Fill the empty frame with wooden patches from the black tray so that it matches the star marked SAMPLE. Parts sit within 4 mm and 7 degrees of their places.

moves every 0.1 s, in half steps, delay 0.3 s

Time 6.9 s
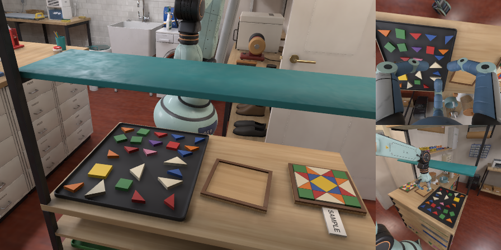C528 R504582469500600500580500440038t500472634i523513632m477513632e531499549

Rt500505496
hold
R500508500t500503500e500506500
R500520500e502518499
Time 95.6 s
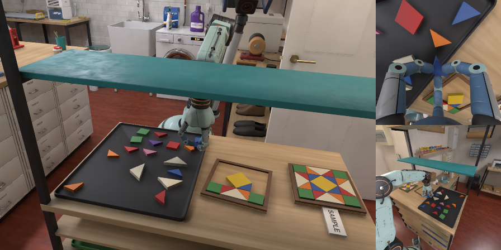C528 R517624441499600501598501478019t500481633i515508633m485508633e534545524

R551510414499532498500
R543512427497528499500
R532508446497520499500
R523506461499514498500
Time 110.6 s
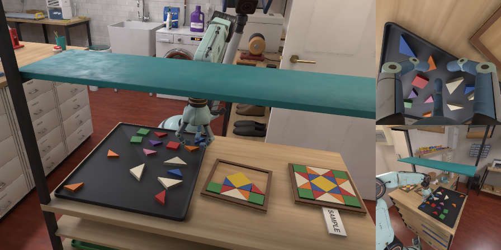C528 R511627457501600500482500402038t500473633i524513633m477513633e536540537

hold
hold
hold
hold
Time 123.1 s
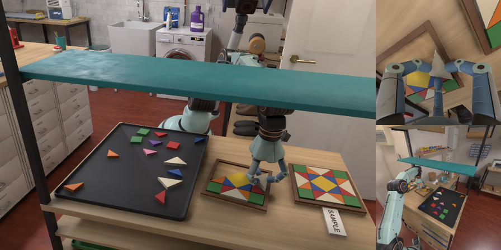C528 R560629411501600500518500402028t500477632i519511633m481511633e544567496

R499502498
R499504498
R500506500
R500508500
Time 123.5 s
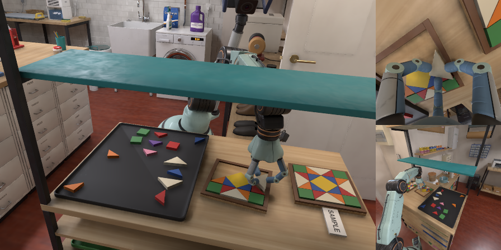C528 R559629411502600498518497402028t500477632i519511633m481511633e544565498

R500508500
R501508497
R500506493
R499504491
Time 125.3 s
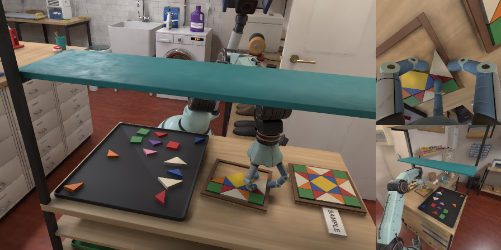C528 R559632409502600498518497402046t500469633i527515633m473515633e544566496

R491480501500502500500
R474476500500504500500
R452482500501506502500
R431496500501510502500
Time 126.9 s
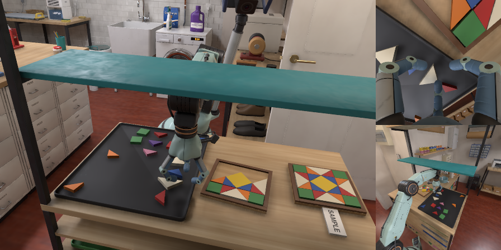C528 R500628410501600500487500401048t500468633i528516633m472516633e519565494

R493502500
hold
hold
hold
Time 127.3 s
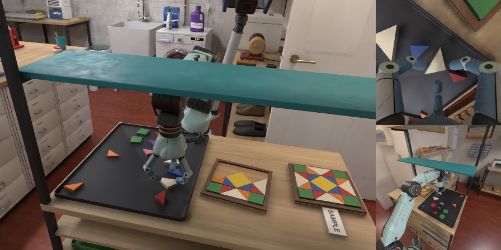C528 R493629410500600500483500402048t500468633i528516633m472516633e517566494

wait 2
R500510500t500505500i496498500m504498500
R500520500
R500522500i495498500m505498500
R500518500t500506500i495497500m505498500
R500512500t500506500i495497500m505497500
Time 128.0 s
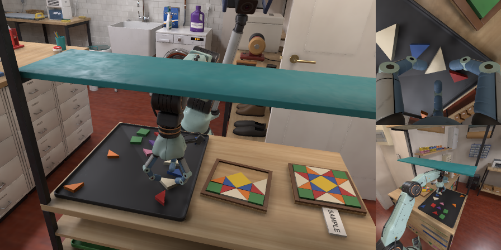C528 R493630410500600500483500402044t500470633i526515633m474515633e517566494

R500508500i495497500m505497500
Rt500503500i495497500m505497500
R500502500t500503500i495497500m505497500
Rt500499499i497499498m503498498
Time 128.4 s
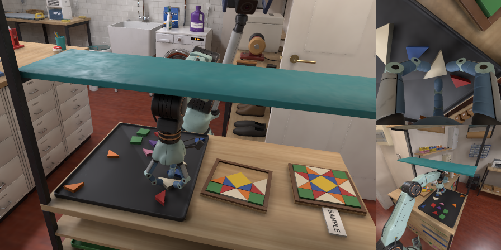C528 R493634410500600500483500402031t500477633i520512633m479512633e518566493

R500502500t500501497i495497495m505497495
R500494500t500504496i492495494m508495494
R501484502i493496495m507496495
R501474502i494496496m506496496
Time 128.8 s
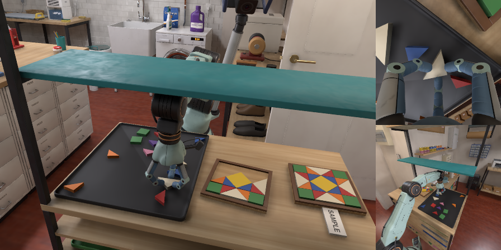C528 R493634410500600500483500402028t500477633i518511633m481511633e518566493

R503472501500498500500
R514484503500486500500
R526498507500472500500
R541502511500458500500
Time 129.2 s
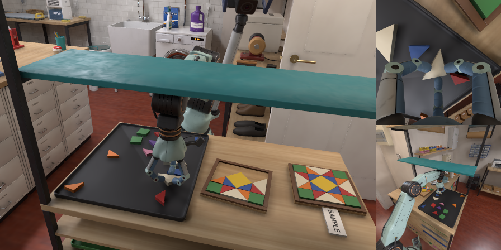C528 R493629411500600500483500401028t500476632i518511632m482510632e517566494

R553500515500444500500
R566498521500428500500
R579498525500416500500
R584496526500412500500
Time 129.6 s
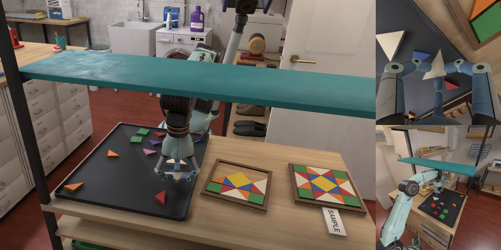C528 R501629413500600500514500401028t500476632i518511632m482510632e522562497

R580494524500414500500
R572494522502424499500i495495496m506495496
R560496518502436499500
R545502514499450498500
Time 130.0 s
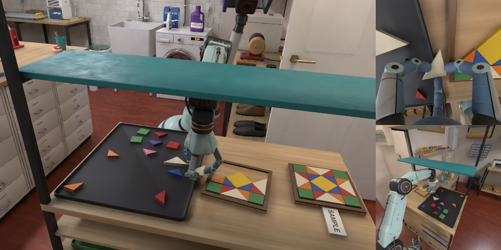C528 R519628418499600500570500429028t500476632i518511632m482510632e531557504

R533506510499464498500
R520506506502478499500
R508504502500490500500
R503502501
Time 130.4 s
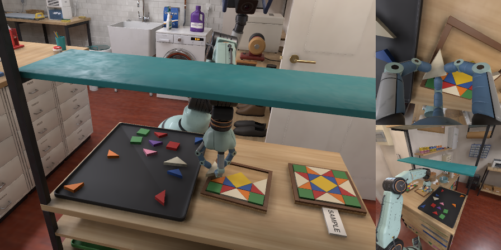C528 R529628421500600500592500462028t500476633i518510632m482510632e535555507

hold
hold
hold
Ri495494496m505495496
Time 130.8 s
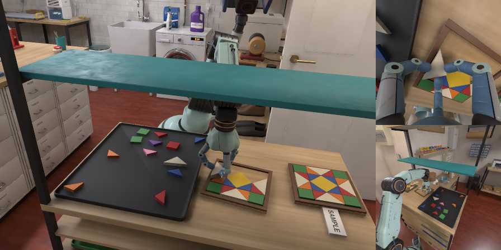C528 R530629421500600500594500466028t500476633i518510632m482510632e535555508

hold
hold
R502500499503500501500
R503500498506498501500
R503502498
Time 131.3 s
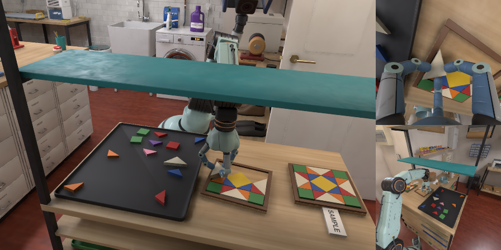C528 R530629421500600500594500466028t500476633i518510632m482510632e535555508

R503502501503500501500
R501502502
R500504500i496494497m504495497
R500508500
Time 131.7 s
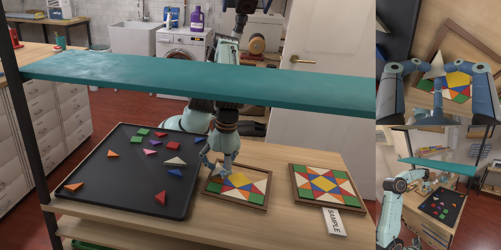C528 R531629421499600503594502466028t500476633i518510632m482510632e535556506

R500510500
R498508497
R496504493
R495504492
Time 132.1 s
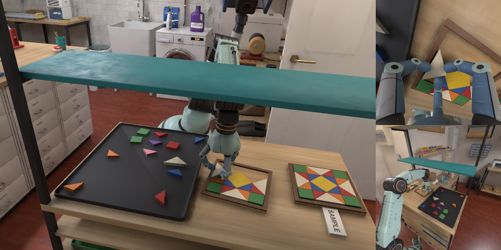C528 R531630421499600503594502466028t500476633i518510632m482510632e535556505

R496502493
hold
hold
hold
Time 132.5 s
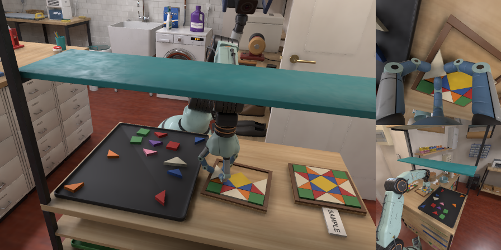C528 R530631420499600503594502466028t500476633i518510632m482510632e535557504

Rt500503499i498497499m502497499
Rt500501500i499500500m501500500
Rt500498500i502501500m498501500
Rt500495500i504502500m496503500
Rt500496500i505503500m495503500
Rt500499499
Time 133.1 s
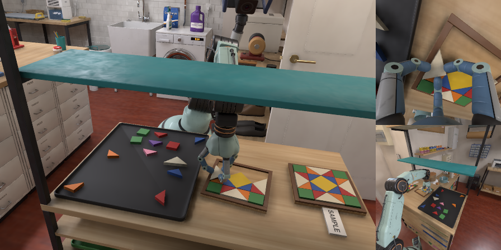C528 R530631420499600503594502466028t500475633i518510632m482510632e535557504

Ri502502500
Rt500501500m499501500
hold
hold
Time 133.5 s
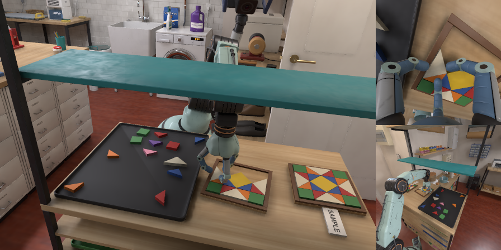C528 R530631420499600503594502466038t500472632i523513632m477513632e535557504

R500496500
R500488500
R489482502
R474482508499498498500
R456488512
R437496517500496500500
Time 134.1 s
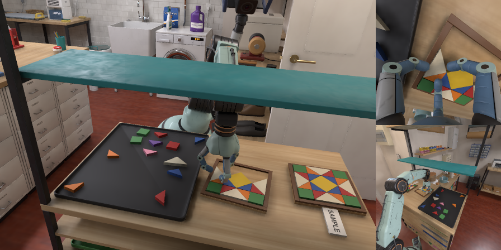C528 R530630420499600503594502466038t500473633i523513632m476513632e534557504

R416502521500494500500
R396502527500494500500
R388500530498494501500
R388500530498494501500
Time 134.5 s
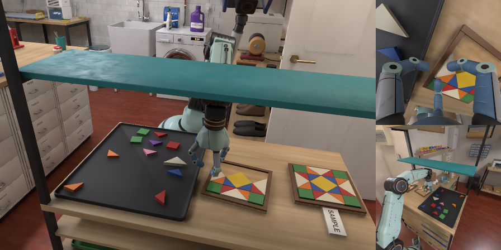C528 R519628423500600502595501469038t500473633i523513632m476513632e530554507

R388500530498492501500
R388500530500492500500
R384500531501494502500
R385500530499494503500
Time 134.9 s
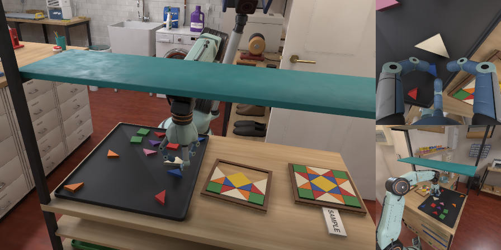C528 R495628430501600501596500473038t500473633i523513632m476513632e523552510

R388500530498494501500
R388500530498494501500
R396502527498494501500
R407502525499494503500
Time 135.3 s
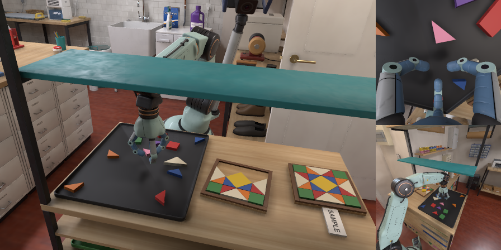C528 R470628437500600501598500478038t500473633i523513632m476513632e513553510

R429502520501496502500
R448502515500496500500
R465504509
R482504505
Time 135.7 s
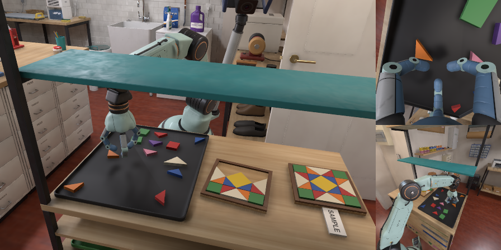C528 R448628443500600500598500483038t500473633i523513632m476513632e503555509

R494504502
hold
R500500500
hold
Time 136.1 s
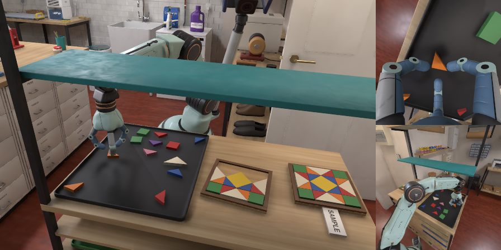C528 R442629445501600500599499484038t500473633i523513632m476513632e500556509

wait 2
R498510501t500506499i496498500m504498500
R498520501
R500522500501500502500t500505500i496498500m504498500
R499518498t500503500i496498500m504498500
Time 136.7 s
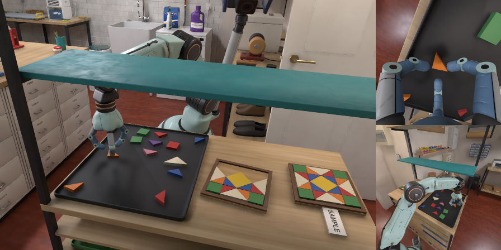C528 R442629445500600500599500484038t500473633i523513632m476513632e500556509

R500512500i496498500m504498500
R500508500t500503500i496498500m504498500
R500504500t500503500i496498500m504498500
Rt500504500i496498500m504498500
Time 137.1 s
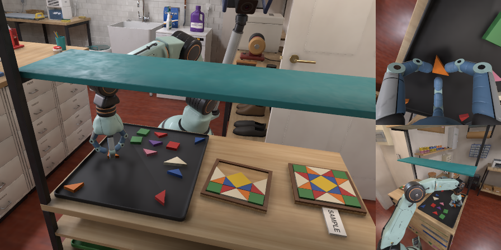C528 R442633445500600500599500484026t500479632i518511632m481511632e500557508

Rt500504500i496498500m504498500
R500498500t500500499i499499499m501499499
R500492500t500502498i496498497m504498497
R500484500t500504497i494496495m507496495
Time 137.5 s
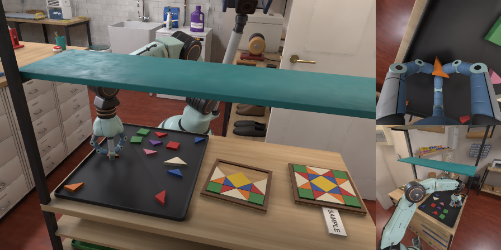C528 R442634445500600500599500484019t500482633i515509633m485509633e500557508

R500476500t500505497i493496495m508496495
R504472499500502500500
R521480496500510500500
R542490491500520500500
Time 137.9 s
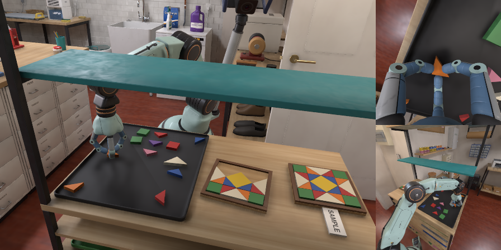C528 R442632445500600500599500484019t500482633i515508633m485508633e500557508

R565496486500532500500
R586498482500542500500
R609500477499552498500
R626500473499562498500
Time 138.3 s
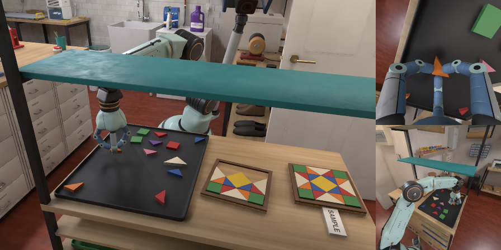C528 R448628443499600500596501473019t500482633i515508632m485508633e505554510

R632500471502566499500
R632500471502566499500
R633500470501566497500
R634500472499566498500
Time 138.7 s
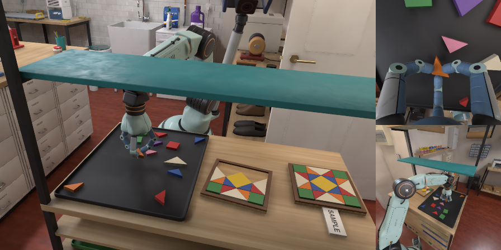C528 R472628438499600500578500437019t500482633i515508632m485508633e518551512

R634498472499566498500
R633496470501566497500
R629494471501564497500
R630496472500566500500
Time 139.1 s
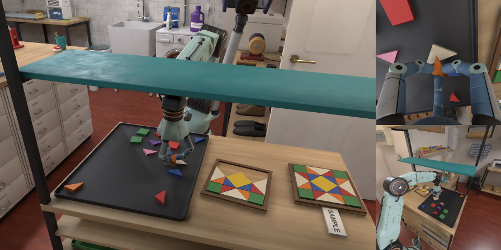C528 R501628431499600500538500408019t500482633i515508632m485508633e528550513

R634498472500566500500
R632500471501564497500
R617502474501558497500
R597504477499550498500
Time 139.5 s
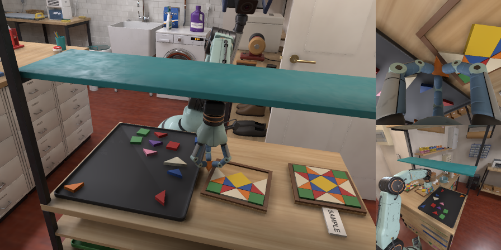C528 R530627425499600500490500400019t500482633i515508632m485508633e537553510

R571508485499538498500
R552510488499528498500
R529508493499516498500
R515506497
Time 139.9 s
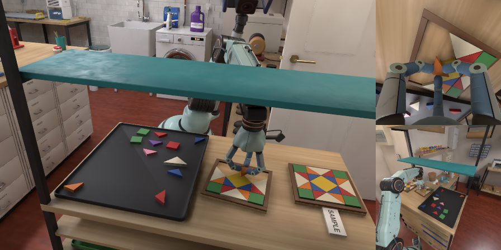C528 R553627419499600500452500412019t500482633i515508632m485508633e543559504

R504502499499502498500
hold
hold
hold
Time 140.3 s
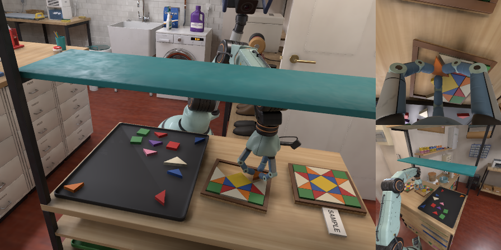C528 R559629418500600500443500418019t500482633i515508632m485508633e544560503

hold
R499500498
R496500498497498502500
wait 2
R500504500498500501500
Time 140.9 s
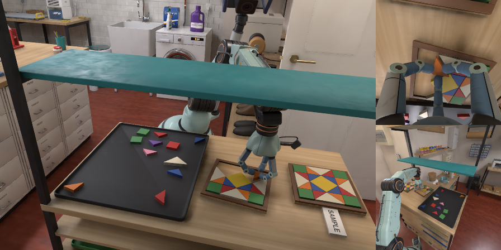C528 R559629418500600499443500418019t500482633i515508632m485508633e544560504

R500506500
R500508500
R500510500
R501510497
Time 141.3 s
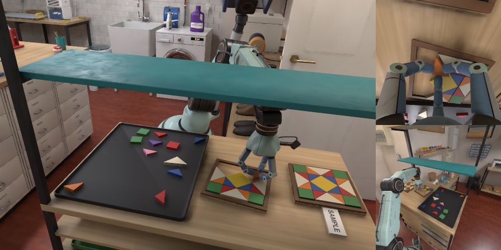C528 R559630418499600498444497418019t500482633i515508632m485508633e544559504

R499506496
R499504496
R501502497
hold
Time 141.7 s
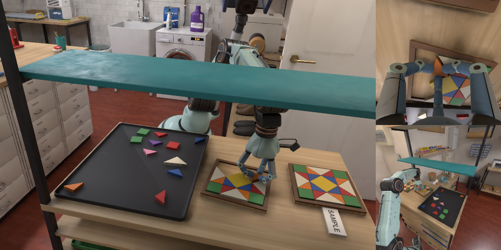C528 R559631417499600498444497418019t500482633i515508632m485508633e545560504

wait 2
Rt500502498i496498498m504498497
Rt500499500i499500500m501500500
Rt500498500i502501500m498501500
Rt500496500i504502500m496502500
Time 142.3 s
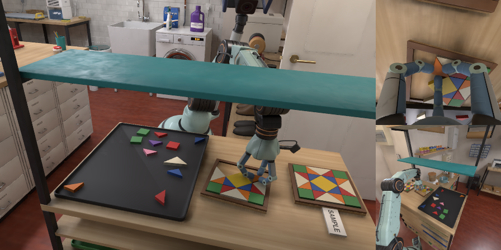C528 R559632417499600498444497418019t500482633i515508632m485508633e545560503

Rt500491500i509505500m491505500
Rt500493500
Rm495503500
hold
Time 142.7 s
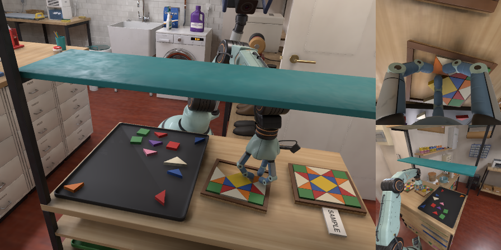C528 R559632417499600498444497418024t500479632i517509633m483509633e545560503

hold
hold
R500494500
R500486500
R491480497500494500500
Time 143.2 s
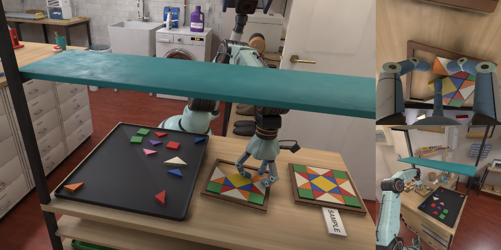C528 R559632417499600498444497418038t500473633i524513633m476513633e545560503

R475480490500484500500
R454486480502472499500
R435494473503458501500
R415500465501446502500
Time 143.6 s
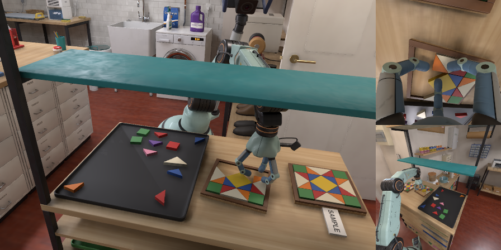C528 R557628416499600497446497416038t500473633i524513633m476513633e543560503

R397504460500436500500
R388502456500430500500
R387498455501428502500
R387496455501426502500
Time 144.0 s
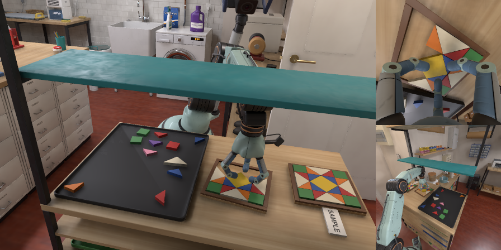C528 R541627410499600498478498402038t500473633i524513633m476513633e536564497

R386498453501426502500
R392502456498430501500
R407506463494440502500
R428506473491454504500
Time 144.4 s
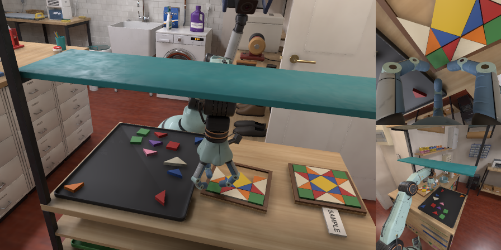C528 R517627401500600499532499405038t500473633i524513633m476513633e523577485

R446508480491464504500
R466508484493476504500
R482506490497488502500
R494504494498496501500
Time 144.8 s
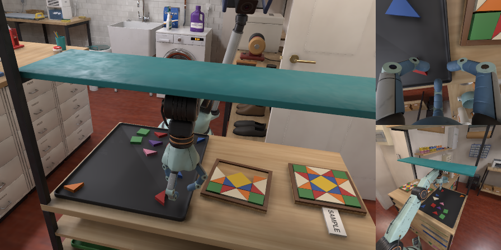C528 R498628394499600495567497426038t500473633i524513633m476513633e512588479

R499500498
hold
hold
hold
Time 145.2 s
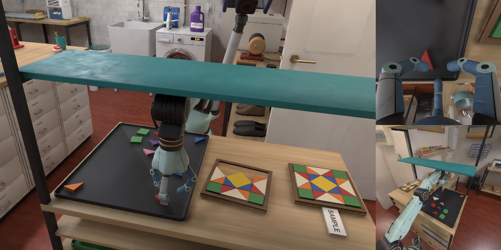C528 R494629392499600493574496432038t500473633i524513633m476513633e511590479

hold
R495498503500508500500
R487494506502516499500
R480494510503526498500
R474500512503530498500
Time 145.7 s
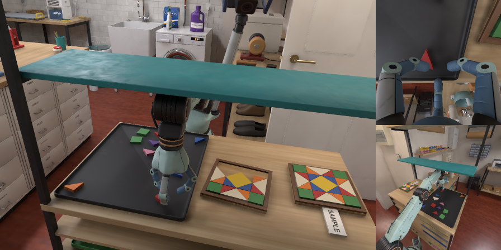C528 R494629392499600493573496432038t500473633i524513633m476513633e511589479

R477502513503528498500
R485504510503520498500
R489506505502514499500
R492504503502510499500
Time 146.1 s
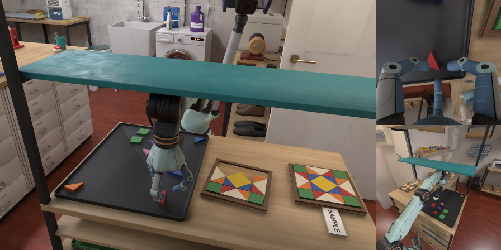C528 R489628394499600495559497419038t500473633i524513633m476513633e508589479

hold
hold
hold
hold
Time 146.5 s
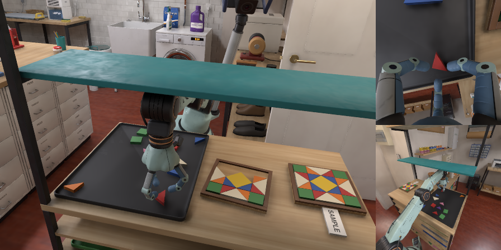C528 R488629396500600496550497414038t500473633i524513633m476513633e507591479

hold
R501512502503500501500t500506500i495498500m505498500
R501522504504500499500
R501522502504498499500t500505500i495498500m505498500
R500516500t500503500i496497500m505497500
